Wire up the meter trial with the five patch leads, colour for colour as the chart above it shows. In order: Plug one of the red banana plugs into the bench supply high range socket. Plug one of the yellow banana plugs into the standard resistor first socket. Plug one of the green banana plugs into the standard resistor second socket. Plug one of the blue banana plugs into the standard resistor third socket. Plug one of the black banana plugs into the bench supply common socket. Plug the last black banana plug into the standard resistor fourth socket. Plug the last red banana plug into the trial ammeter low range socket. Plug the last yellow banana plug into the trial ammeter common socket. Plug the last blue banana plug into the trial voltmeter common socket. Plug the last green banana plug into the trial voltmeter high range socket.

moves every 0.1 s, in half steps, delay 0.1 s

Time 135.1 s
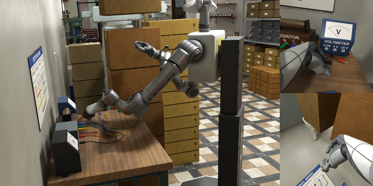C516 R492554723425478437450455575011t516531622i518571624m507547580r489543571e589646762 L407662692461577551581501559000t518462622i519439624m507453569r489455561e492620605

L532472491495464504500t500493497i501507496m500499499
L527476485495464504500t501492497i502508496
L524480479495464504500t501491497i502509496
L522484476494464502500t501490497i502510495
L518484472494464502500t501490497
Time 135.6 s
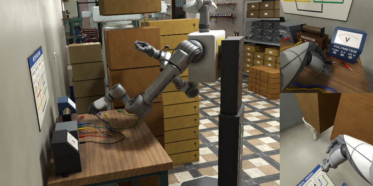C516 R492554723425478437450455575011t516531622i518571624m507547580r489543571e588646762 L414655687445576533557506582001t518462622i520439623m507452568r489453561e494626613

L514488470495464504500t501490496
L511492467497464503500t501490496e521524545
L507494465496462501500t501490496e526526552
L503498463493462501500t501490497e523522554
L498498464494464502500e517516554
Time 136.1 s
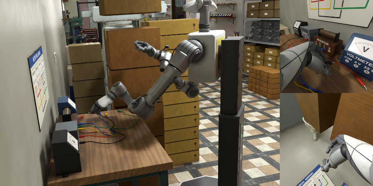C516 R492554723425478437450456575011t516531622i518571624m507547580r489543571e589646762 L416653677436576511527509596000t518462622i519439623m507452568r489453561e499631624

L497502466494464502500e513512555
L492506467494464502500t500491497i501508496r500500499e509506559
L487508469494464500500t501490497i502509496e504500563
L484510472494464500500t501490496i502510495e498490568
L479514476494464500500t501490496e494482569
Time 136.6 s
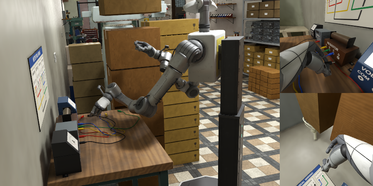C516 R492554723425478437450456575011t516531622i518571624m507547580r489543571e588646762 L413655667437576486494514599000t518462622i520439624m507452568r489453560e501632639

L469520476496468501500t501490497e486474573
L465524480496476501500t500490497e481466564
L480514489497488500500
L495502494
L502496499t500492497i501509496
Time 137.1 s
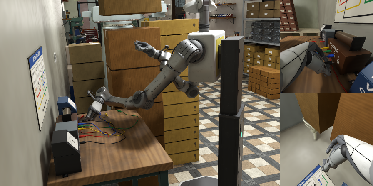C516 R492554723425478437450456575011t516531622i518571624m507547580r489543571e588646762 L406660661442576469473518595000t518462622i520439623m507452568r489453560e498627650

Lt500495498i500505497
Lt500496499i500504498r500500501
Lt500496499m500500501
L500498500t500496499
Lr500501501
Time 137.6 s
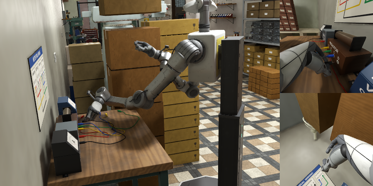C516 R492554723425478437450456575011t516531622i518571624m507547580r489543571e588646762 L406660661442576470474518595001t518462622i519439624m507452568r489453561e498627650

hold
hold
L497496497t500495498i501506497m500500501
L492496497501502502500t500494498m500499500
L490496498t500494498i501507497m500500499r500499499
L493496498t500494498
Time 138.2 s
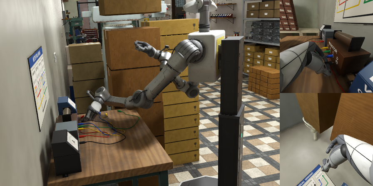C516 R492554723425478437450456575011t516531622i518571624m507547580r489543571e588646762 L405660661441575471474517595001t518462622i519439623m507451569r489454561e497626650

L495496497t500494498
L495498497
L495498497
L493498498
L496498498
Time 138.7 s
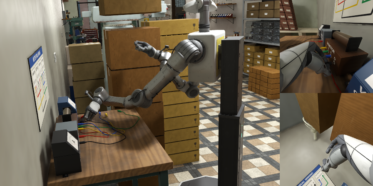C516 R492554723425478437450456575011t516531622i518571624m507547580r489543571e588646762 L402660661441575471474517595000t518462622i519440623m507452568r489453560e496625651

hold
hold
L502496499t500491497i501508496
L502494499t501490497i502509496
L497494497t501490497
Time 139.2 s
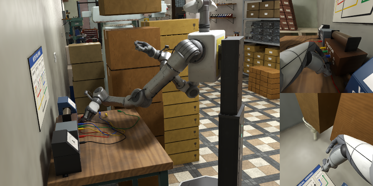C516 R492554723425478437450456575011t516531622i518571624m507547580r489543571e588646762 L402659661441575471474517595000t518462622i519440623m507452568r489453560e496625651

L495496497t501489496i502510495
L493498498t501487495i502513493
L493498498t501488495i502511494
Lt500489496
Lt501487495i503513493
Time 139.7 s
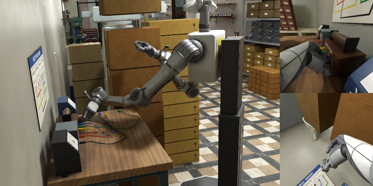C516 R492554723425478437450456575011t516531622i518571624m507547580r489543571e588646762 L400659660441575471474517595000t518462622i520440624m507452568r489453560e495623652

L500498497t501485494i502515492
Lt501483493i501517490
Lt502481492i501518489
Lt502479490i501520487
Lt502479490
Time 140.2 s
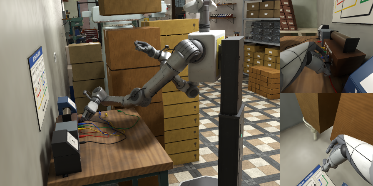C516 R492554723425478437450456575011t516531622i518571624m507547580r489543571e588646762 L400659660441575471474517595000t518461622i521440624m507452568r489453560e495623652

Lt503478490
Lt502478490
Lt502483493i504516491m500499499r500500499
L502498499t501488495i502511494m500499498r500499498
L499500498t501490496i502509495m500499499r500500499
L494500500t501488495i502511494
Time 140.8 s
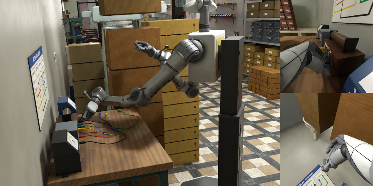C516 R492554723425478437450456575011t516531622i518571624m507547580r489543571e588646762 L400659660441575471474517595000t518462622i519440624m507451566r489453559e495623652

L493498498t502486494i503513493m500500501
L493498498t501483493i503515491r500500501
L492500497t502481492i503517490m500501501
L493498498t502480491i502520488
Lt502479491i501521487
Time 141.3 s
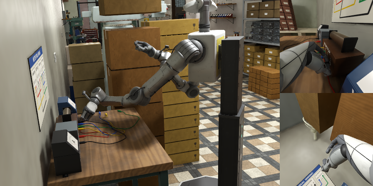C516 R492554723425478437450456575011t516531622i518571624m507547580r489543571e588646762 L398660660441575471474517595000t518461622i521440624m507451567r489453560e494622653

Lt502479490
Lt502479490i504520487
Lt502479490
L500498500t503479490
Lt502483492i503517490
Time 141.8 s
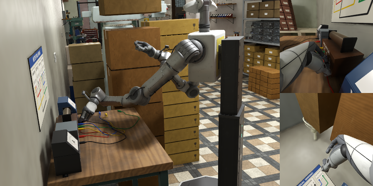C516 R492554723425478437450455575011t516531622i518571624m507547580r489543571e588646762 L398659660441575470474517595000t518461622i520440624m507451568r489453560e494622653

Lt501493498i501507497
L502498499t500501500i501500500
Li501499500
L504498499t500501500
Lt500501500i500498500
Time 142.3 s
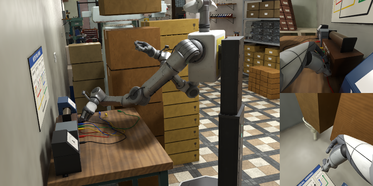C516 R492554723425478437450456575011t516531622i518571624m507547580r489543571e588646762 L398659660441575471474517595001t517463623i520439624m507451568r489453560e494622653

L504498499t499503500i499497500
L508500501496500498500t499507500i499492500m500501503r500501503
L514502501493500498500i498494500m500502507r500501505
L515504503490498498500t500502500i499496500m500502508r500501506
L514504501490498498500m500500507r500501506
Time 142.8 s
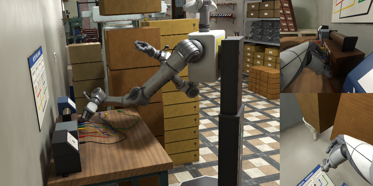C516 R492554723425478437450456575011t516531622i518571624m507547580r489543571e588646762 L400660660442575468474521594010t516469623i518432624m507453573r489454564e494622654

L510500502m500499505r500501505
L506500500m500499504r500502504
hold
Lr500501502
Lt501498500i500502500
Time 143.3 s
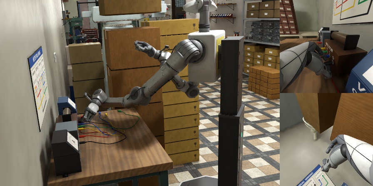C516 R492554723425478437450456575011t516531622i518571624m507547580r489543571e588646762 L401661660443574465474524594010t517468623i518431624m507453580r489457571e495622654

Lt501495500i500505500
L503498500t501494500i500505500
Lt501494500i501505500
Lt501494500i501505500
Lt500498499i500501499
Lt501491497i501508496m500500499r500500498
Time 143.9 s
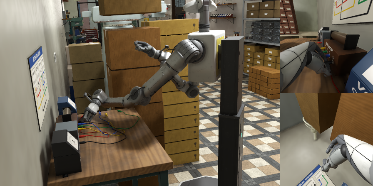C516 R492554723425478437450456575011t516531622i518571624m507547580r489543571e588646762 L401661660443574465474524594001t518462623i519436625m507453580r489457571e495622654

Lt502483493i503516491m500500496r500500497
Lt503477489i505522487r500500497
Lt502478489m500500497r500500497
Lt502478490m500500497r500500497
L503496500t502478491m500500497r500500497
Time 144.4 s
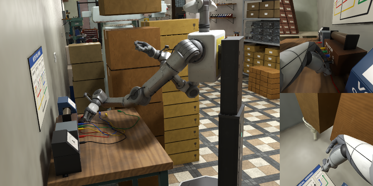C516 R492554723425478437450456575011t516531622i518571624m507547580r489543571e588646762 L401661660443574465474524594000t518460621i519438623m507453575r489456567e495622654

Lt502479491m500500497r500500497
Lt502479491m500500497r500499497
Lt502479491m500500497r500499497
Lt502479491m500500497r500499497
L504496499t502479491m500500497r500499498
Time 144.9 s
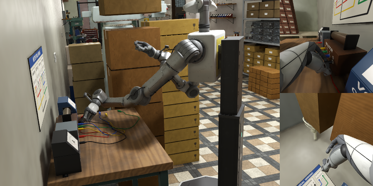C516 R492554723425478437450456575011t516531622i518571624m507547580r489543571e588646762 L401661660443574465474524594000t518460622i519437623m507453571r489456563e495622654

Lt502479491m500499498r500499498
Lt502479491r500498499
Lt502479491m500499499
Lt502479491
Lt502479491
L502496499t502478491
L499494498t502478491
L496494498t502479491
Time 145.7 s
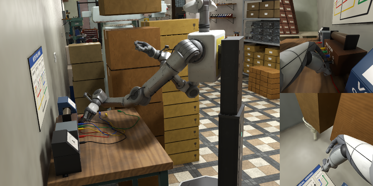C516 R492554723425478437450456575011t516531622i518571624m507547580r489543571e588646762 L401661660443574465474524594000t518460622i519437623m507451568r489453560e495622654

L495496497t502479491
L492498497t502479491
L489500496t502479491
L488500495t502479491
L490498495t502479491
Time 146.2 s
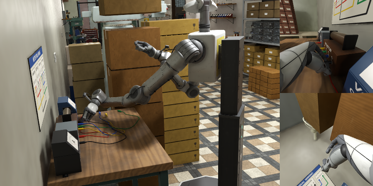C516 R492554723425478437450456575011t516531622i518571624m507547580r489543571e589646762 L400661660443574465474524593000t518460621i519437623m507451568r489453560e494621656

Lt502479491
Lt502479491
Lt502479491
Lt502479491
Lt502481492i504519489m500500501
L496496495t500491497i502510495m500501505r500502504
L497496497t499503500i500498499m500502508r500503508
L499498496t499509501i499492501m499500507r500501507
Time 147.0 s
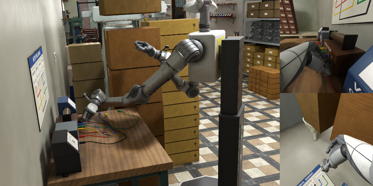C516 R492554723425478437450456575011t516531622i518571624m507547580r489543571e588646762 L399661660443574465474524593000t518461621i519437623m507453572r489455564e494621656

L502498496t499509501i499492501m499500504r500501506
Lt499507501i499494501m500500502r500501505
L510488499t500502500i500498500m500500502
L514472501m500500502r500500503
L520460511504504502500i500501500m500500503r500500501
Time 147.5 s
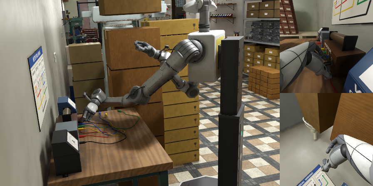C516 R492554723425478437450456575011t516531622i518571624m507547580r489543571e588646762 L401657660443575466474523594012t516469622i518429624m507453578r489457572e494622654

L532456531513512502500r500500499
L535460552520518504500m500500502r500500499
L523468573522520504500
L509478587522520504500
L496486593521520503500e499486535
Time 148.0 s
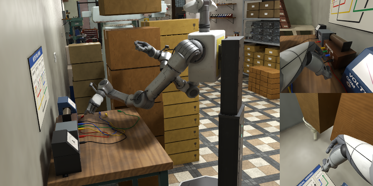C516 R492554723425478437450455575011t516531622i518571624m507547580r489543571e589646762 L406650677437576488489506599012t516469622i518429624m507453580r489457572e500627653

L489494594523518502500e493478541
L485500592521518500500
L481506591521520500500
L475516588524522500500
L472528575526522499500
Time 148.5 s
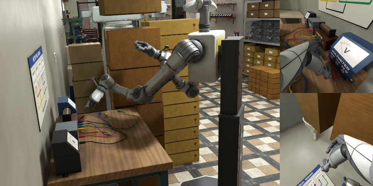C516 R492554723425478437450456575011t516531622i518571624m507547580r489543571e588646762 L400651703436576515506486599012t516469622i518430624m507453580r489457572e498621664

L469540553526522496500
L465542527520518496500
L454530502511510498500
L458522488
L478524490
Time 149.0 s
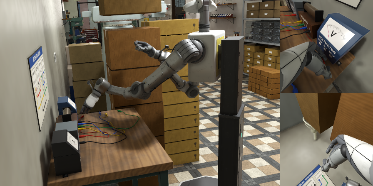C516 R492554723425478437450456575011t516531622i518571624m507547580r489543571e588646762 L390660711441574533518472594012t516469622i518430624m507453580r489457572e495615667

L495526494
L502520496
L506512498
L513508500
L523504502
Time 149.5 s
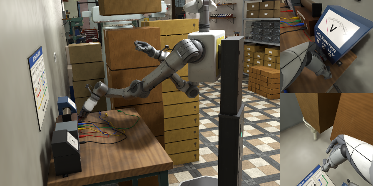C516 R492554723425478437450456575011t516531622i518571624m507547580r489543571e588646762 L390666711441574533518472594012t516469622i518430624m507453580r489457572e495615668

L532500504
L536500505
L538500507
L532490507
L517468504
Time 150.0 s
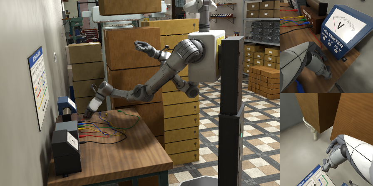C516 R492554723425478437450456575011t516531622i518571624m507547580r489543571e588646762 L398666713441574533518472594012t516469622i518430624m507453580r489457572e501622666

L506462498498506501500e493502485
L504478489496520501500
L505494485494532502500
L504498483493536504500
L505498485493536504500
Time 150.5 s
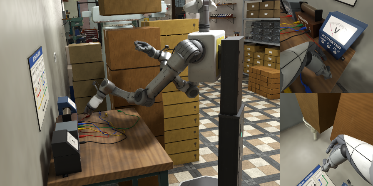C516 R492554723425478437450455575011t516531622i518571624m507547580r489543571e588646762 L400661711447574541537477590012t516469622i518430624m507453580r489457572e501628656

L507498486494534502500e498518443
L507498486495534504500e493514437
L505498485495536504500e495510439
L508498485494536505500e498510443
L508496485495536507500e497506444
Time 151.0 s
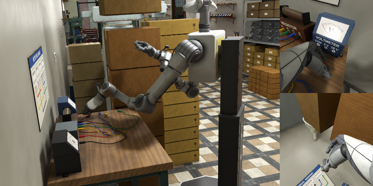C516 R492554723425478437450455575011t516531622i518571624m507547580r489543571e588646762 L402661708460576552565484574012t516469622i518430624m507453580r489457572e501632639

L507496486497534505500
L505498485497534505500
L505498488497536505500
L505498488497536505500
L505496490497528505500
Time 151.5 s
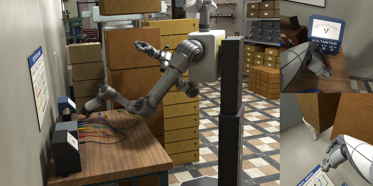C516 R492554723425478437450456575011t516531622i518571624m507547580r489543571e589646762 L403661705475576559587491549012t516469622i518430624m507453580r489457572e500632624

L503498492500514503500
hold
hold
hold
hold
hold
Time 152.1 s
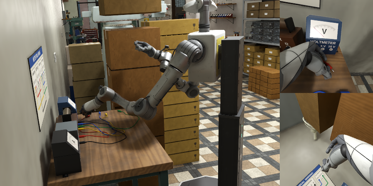C516 R492554723425478437450455575011t516531622i518571624m507547580r489543571e589646762 L404661704477576561590492544012t516469622i518430624m507453580r489457572e500632621

L501498502
hold
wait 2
L503496495498514504500
L506496489497530505500
L507498486498536507500e481476445
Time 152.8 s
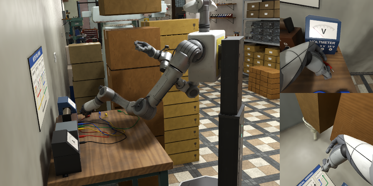C516 R492554723425478437450456575011t516531622i518571624m507547580r489543571e589646762 L404661703481576562593494537012t516469622i518430624m507453580r489457572e499630617

L507498486498536507500
L504498486498536507500
L505496488500532506500
L505496493501520504500
L503496497
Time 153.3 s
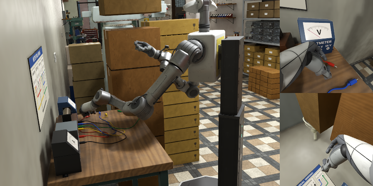C516 R492554723425478437450455575011t516531622i518571624m507547580r489543571e589646762 L405661700496577564600500507012t516469622i518430624m507453580r489457572e495624605

L503498500500502500500
hold
hold
L498494504490512501500
L494492508482522500500
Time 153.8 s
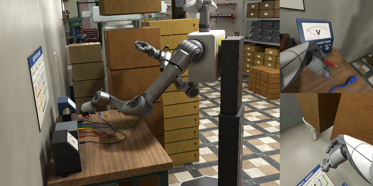C516 R492554723425478437450455575011t516531622i518571624m507547580r489543571e589646762 L406661700497577564600500504012t516469622i518430624m507453580r489457572e493622605

L491492508477526501500
L492494507479526503500
L495494507479526503500
L498494507477526504500
L498494507477526507500
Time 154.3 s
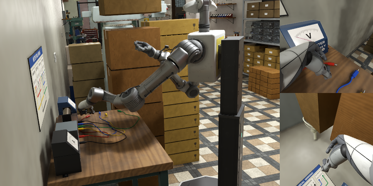C516 R492554723425478437450456575011t516531622i518571624m507547580r489543571e589646762 L403661702509588546598500480012t516469622i518430624m507453580r489457572e482608606

L498494507478526506500
L500496506480526507500
L501498504481524509500
L503498503488514505500
L503496500496504501500
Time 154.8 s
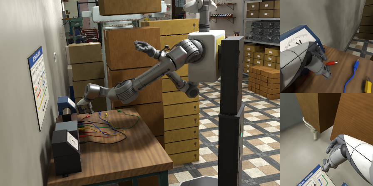C516 R492554723425478437450456575011t516531622i518571624m507547580r489543571e589646762 L403661702511596526591501458012t516469622i518430624m507453580r489457572e477601610

hold
hold
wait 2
L504498502
L505498503
hold
